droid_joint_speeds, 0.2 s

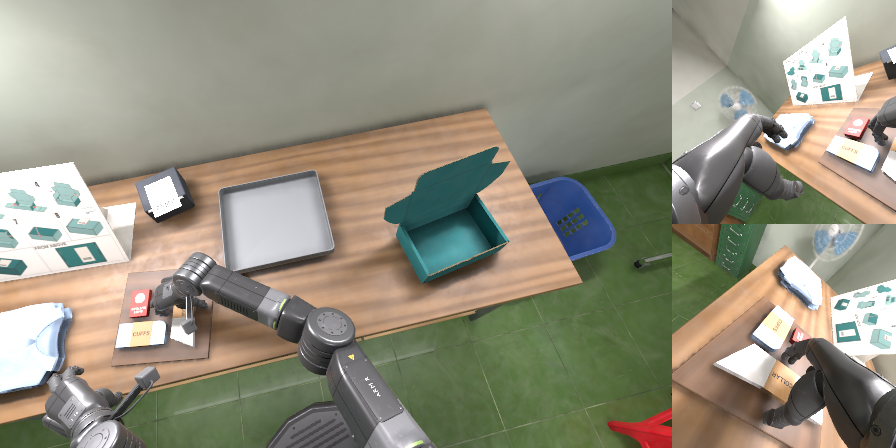R joints 70 -2 -59 46 71 -61 -34, 601 90 28, 0 0 -100, 36 93 0, 83, tips 15 -2 124, 23 96 125, 6 96 126, -10 40 66, -21 39 60. L joints 93 46 -91 131 34 -115 109, 468 233 193, 31 20 -93, -75 -55 -37, 70, tips 15 -4 125, 23 -89 125, 6 -89 125, -10 -40 66, -21 -39 59. Torso joints 254. Base. Camera 241 -187 910, 40 -18 -90, -46 -89 -3

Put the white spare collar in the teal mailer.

[0.01, 0.00, -0.06, -0.01, 0.02, 0.02, 0.01, 0.14, 0.000, 0.000, 0.000, 0.000, 0.000, 0.000, 0.000, 0.000, 0.000, 0.000, 0.000, 0.000, 0.000, 0.000, 0.000, 0.00, 0.00, 0.00, 0.00, 0.00, 0.00, 0.00, 0.27, 0.000, 0.000, 0.000, 0.000, 0.000, 0.000, 0.000, 0.000, 0.000, 0.000, 0.000, 0.000, 0.000, 0.000, 0.000, 0.001, 0.000, 0.000, 0.00]
